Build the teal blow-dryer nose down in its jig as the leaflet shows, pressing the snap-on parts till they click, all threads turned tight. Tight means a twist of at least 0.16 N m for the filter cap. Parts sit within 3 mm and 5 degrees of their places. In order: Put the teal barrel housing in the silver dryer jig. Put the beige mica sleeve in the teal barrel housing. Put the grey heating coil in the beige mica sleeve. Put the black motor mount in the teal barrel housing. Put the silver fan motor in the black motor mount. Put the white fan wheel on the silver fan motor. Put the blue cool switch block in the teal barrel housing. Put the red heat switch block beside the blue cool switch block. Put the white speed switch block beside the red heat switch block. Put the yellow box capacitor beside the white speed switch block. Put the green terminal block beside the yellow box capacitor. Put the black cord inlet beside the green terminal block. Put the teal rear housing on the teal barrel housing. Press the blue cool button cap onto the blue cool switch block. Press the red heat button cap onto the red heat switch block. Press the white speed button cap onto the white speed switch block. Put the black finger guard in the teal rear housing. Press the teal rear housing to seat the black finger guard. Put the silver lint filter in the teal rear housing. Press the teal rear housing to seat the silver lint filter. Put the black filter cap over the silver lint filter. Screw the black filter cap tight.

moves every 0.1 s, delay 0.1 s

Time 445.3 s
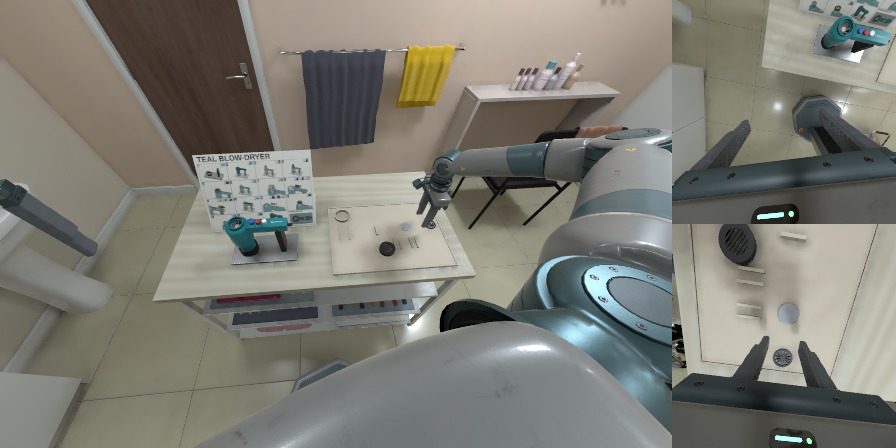C552 R589676390500600500492500600055e629563331 L382580290500600500591500541128e354489213 E476552

R529507504
R516503502
hold
hold
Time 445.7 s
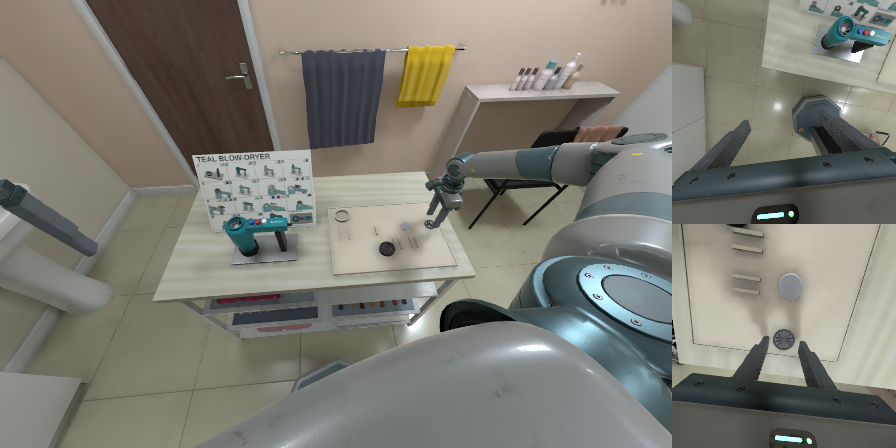C552 R597678392500600500492500600055e631563329 L382580290500600500591500541128e354489213 E476552

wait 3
R499499498
R498499498
hold
hold
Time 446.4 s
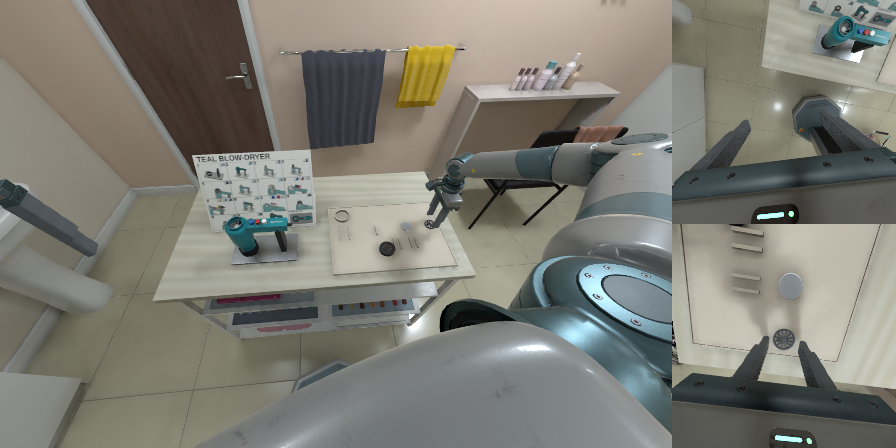C552 R596678392500600500492500600055e631563329 L382580290500600500591500541128e354489213 E476552

hold
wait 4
R499504499
R499510499
R499516499e491505509
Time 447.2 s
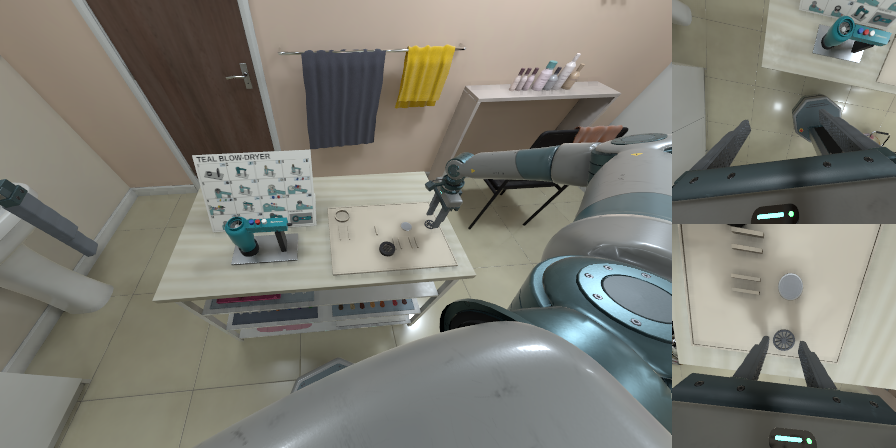C552 R596679392500600500492500600055e630564330 L382580290500600500591500541128e354489213 E476552

R500516499
R500511499
hold
hold
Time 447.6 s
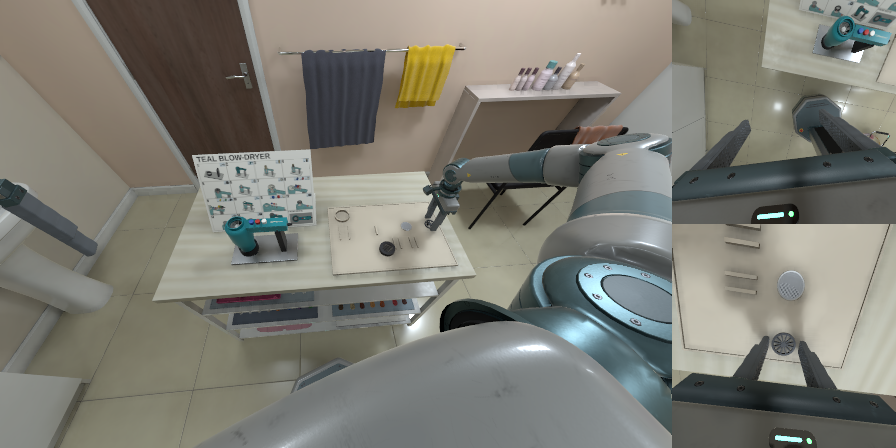C552 R596684392500600500492500600055e628565331 L382580290500600500591500541128e354489213 E476552

hold
R499499499500500500460
R499499499500500500460
R499499499500500500460
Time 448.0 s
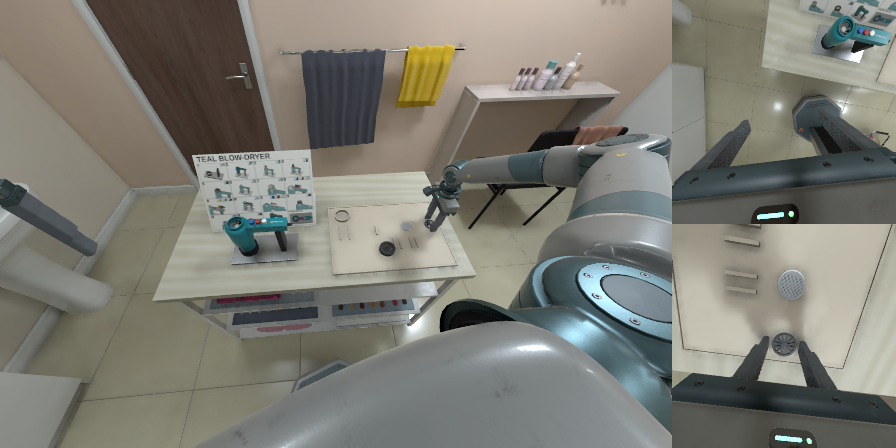C552 R596684392500600500492500600044e628565332 L382580290500600500591500541128e354489213 E476552

R500498499500500500490
R500498499500500500490
R500498499500500500490
hold
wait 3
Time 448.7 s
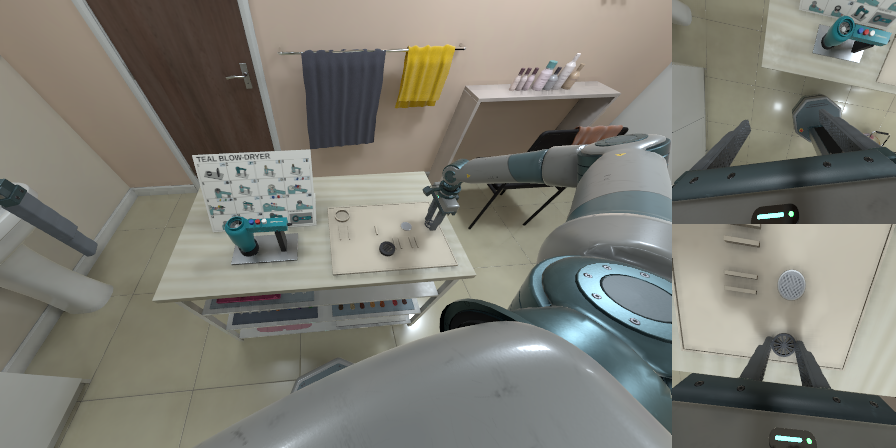C552 R596684392500600500492500600044e628565332 L382580290500600500591500541128e354489213 E476552

R500492499
R499485499
R497475498
R491469497
R475467495
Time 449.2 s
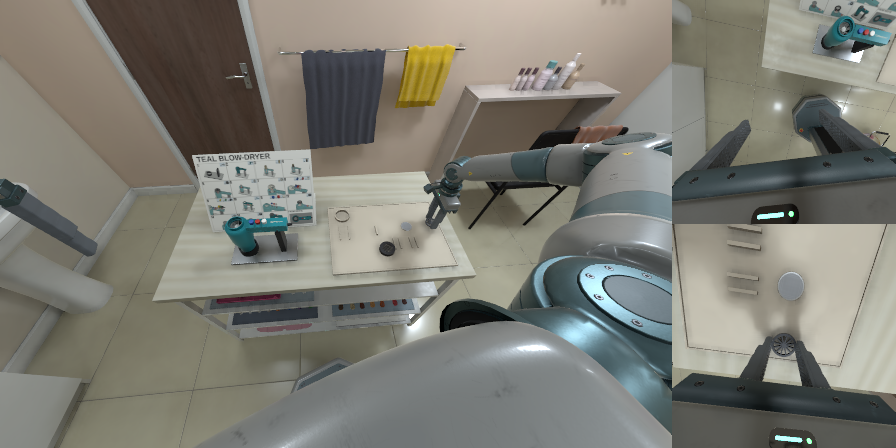C552 R596679391500600500492500600044e630562330 L382580290500600500591500541128e354489213 E476552

R459469492
R444474490
R437477488
R434480487e478498522
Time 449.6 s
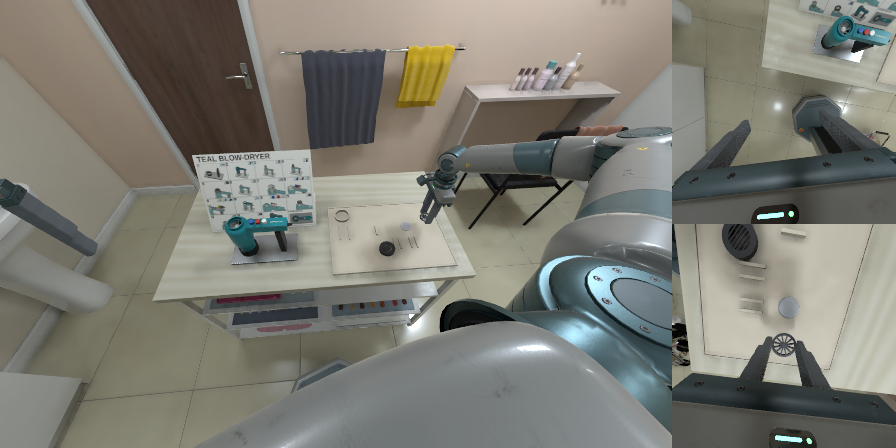C552 R581669390500600500492500600044e628561332 L382580290500600500591500541128e354489213 E476552

R433481487e474497525
R433482487e470498527
R433482487e469497527
R433482487
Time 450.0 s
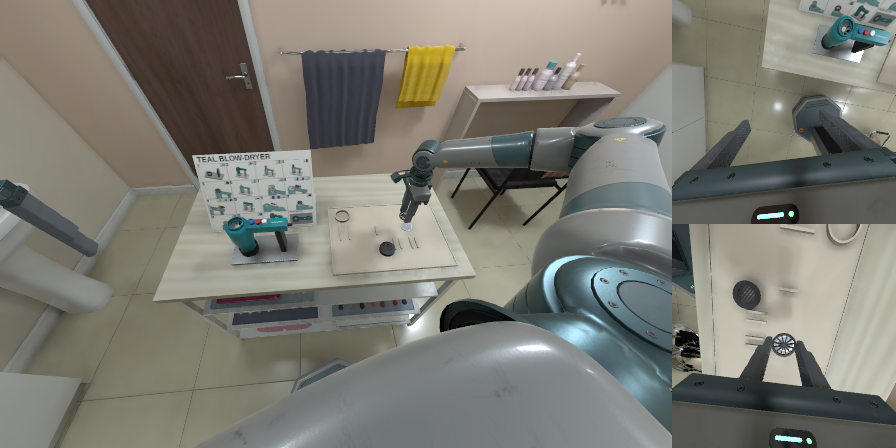C552 R559663385500600500492500600044e620560340 L382581290500600500591500541128e354489213 E476552

R433482488
R433482488
R433482487
R433482487
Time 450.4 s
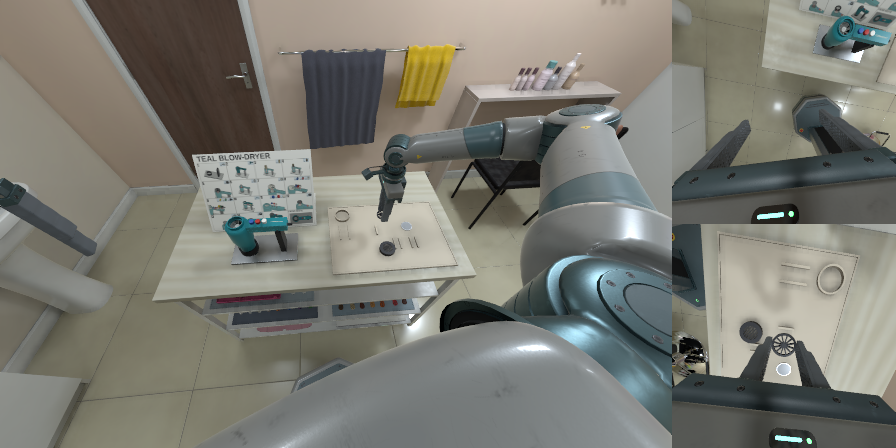C552 R536657382500600500492500600044e606559350 L382580290500600500591500541128e355489213 E476552

R433482487e449497526
R434482487e446493525
R434482488e443494523
R434482488e443496520
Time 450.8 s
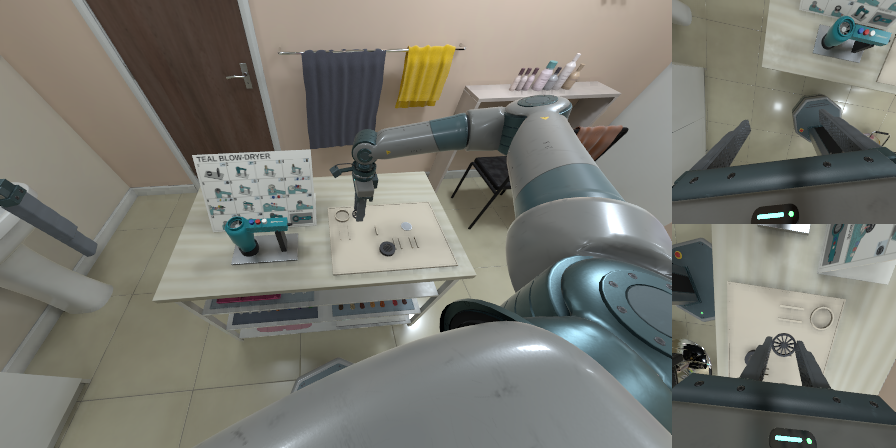C552 R513651377500600500492500600044e589557358 L382580290500600500591500541128e355489213 E476552

R434482487e442498517
R433482488e439495515
R434482487
R433482488
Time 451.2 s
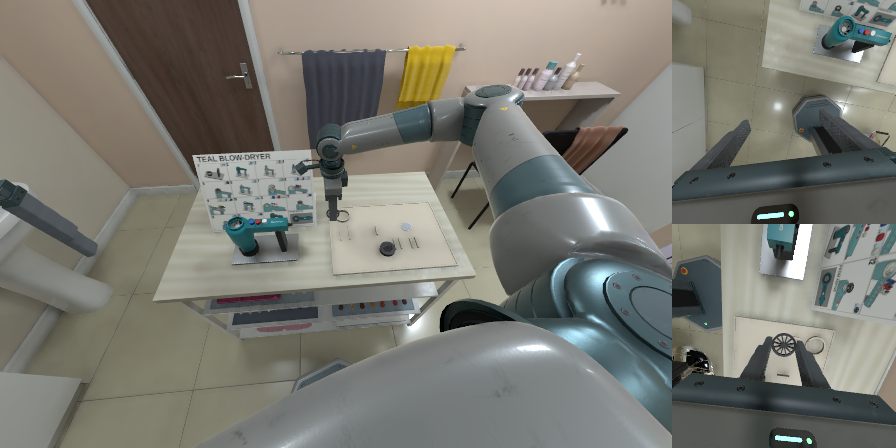C552 R490646374500600500492501600044e569556364 L382580290500600500591500541128e355489213 E476552

R434482487
R434484487
R434485487501500501500
R433487488
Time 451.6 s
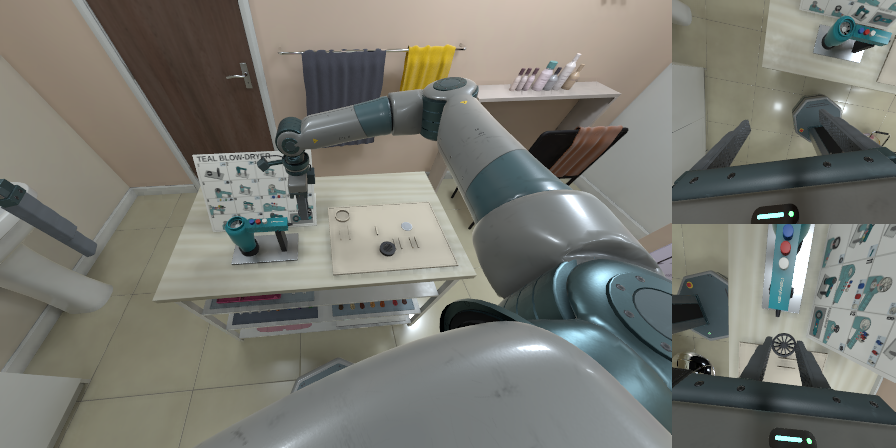C552 R470640370500600499492501600044e553555365 L382580290500600500591500541128e355489213 E476552

R433488488
R433490488
R433491488
R434494487
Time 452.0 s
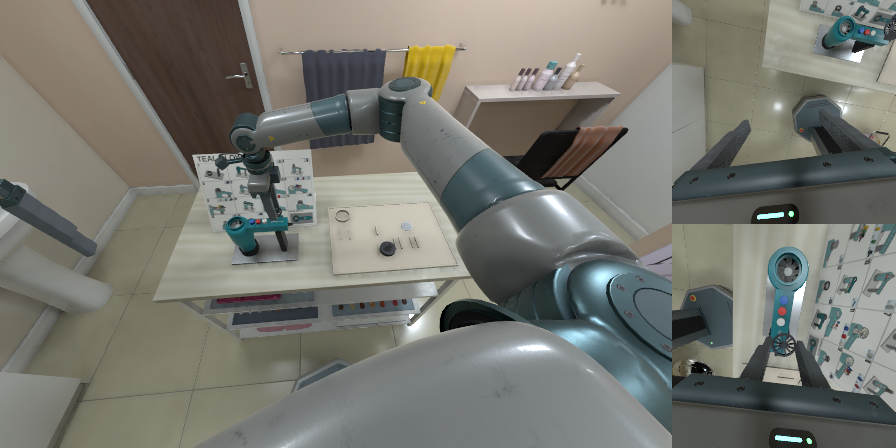C552 R444636366500600500492500600044e525554361 L382580290500600500591500541128e355489213 E476552

R437496488
R446501490
R457506492
R473511495
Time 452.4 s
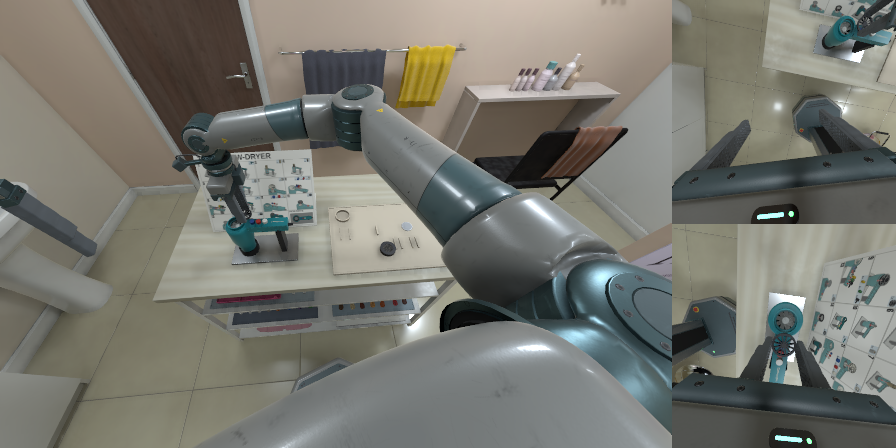C552 R423635362501600500493501600044e505556354 L382580290500600500591500541128e356489213 E476552

R487513497
R496510499
hold
hold
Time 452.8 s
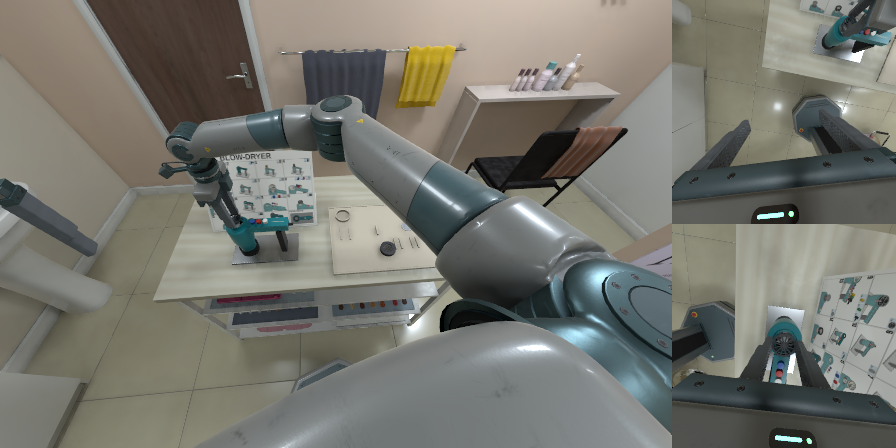C552 R417640361500600500492500600044e501558352 L383580290500600500591500541128e356489213 E476552

hold
R502499499
hold
hold
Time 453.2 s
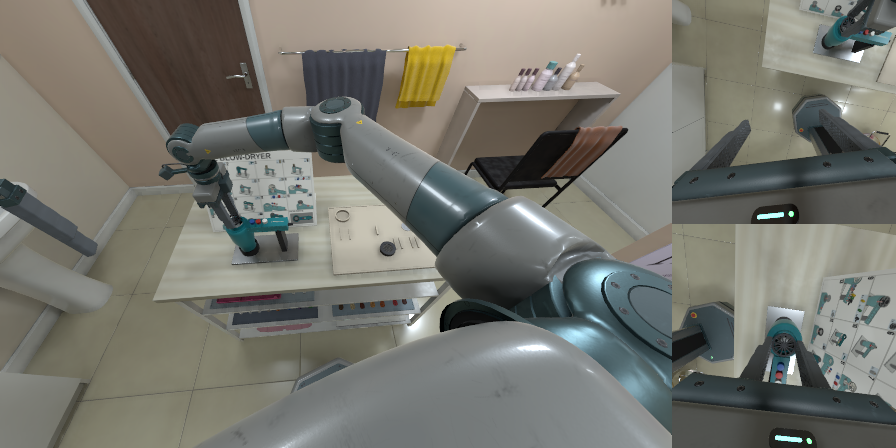C552 R417640361500600500492500600044e501558352 L382580290500600500591500541128e355489213 E476552

R503499500
R504499501
hold
R503499500
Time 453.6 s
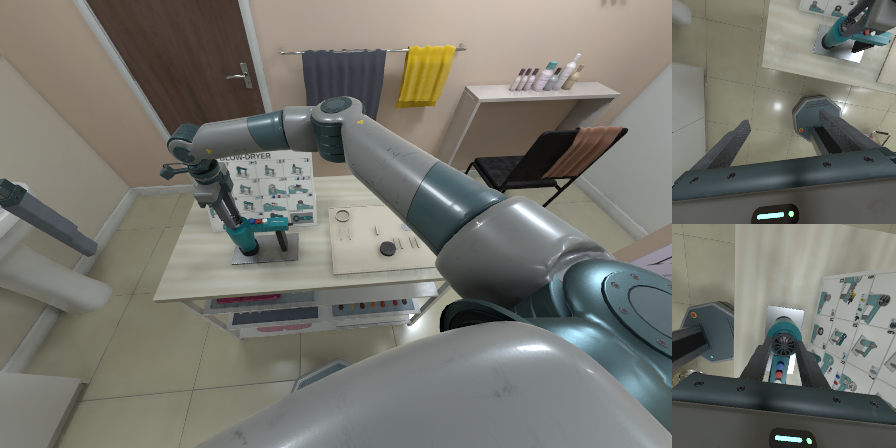C552 R417640361500600500492500600044e502558352 L382580290500600500591500541128e355489213 E476552

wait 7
R501499499
hold
hold
R501500499
R501502499
R501504499
